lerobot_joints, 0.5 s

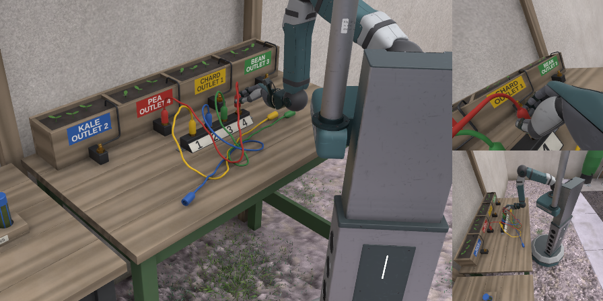R joints -43 62 121 -73 73, 438 406 942, 11 89 -44, 99 -12 1, 15, tips 18 33 123, 21 63 126, 5 63 124. Torso joints 768. Base. Camera -1225 361 1783, 85 4 -53, 6 -100 1
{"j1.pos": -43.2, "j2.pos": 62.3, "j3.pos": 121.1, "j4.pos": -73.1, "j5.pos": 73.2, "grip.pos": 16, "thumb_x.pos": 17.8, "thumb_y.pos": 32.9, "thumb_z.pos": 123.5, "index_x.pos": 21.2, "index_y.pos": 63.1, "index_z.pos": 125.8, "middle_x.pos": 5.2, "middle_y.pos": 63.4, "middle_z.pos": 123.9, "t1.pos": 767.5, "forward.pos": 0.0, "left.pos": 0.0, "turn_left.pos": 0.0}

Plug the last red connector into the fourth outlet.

{"j1.pos": -43.4, "j2.pos": 60.7, "j3.pos": 122.4, "j4.pos": -72.4, "j5.pos": 73.2, "grip.pos": 0, "thumb_x.pos": 19.4, "thumb_y.pos": 70.7, "thumb_z.pos": 104.5, "index_x.pos": 20.0, "index_y.pos": 29.2, "index_z.pos": 107.8, "middle_x.pos": 5.1, "middle_y.pos": 57.3, "middle_z.pos": 122.1, "t1.pos": 767.0, "forward.pos": -0.1, "left.pos": 0.0, "turn_left.pos": 0.0}
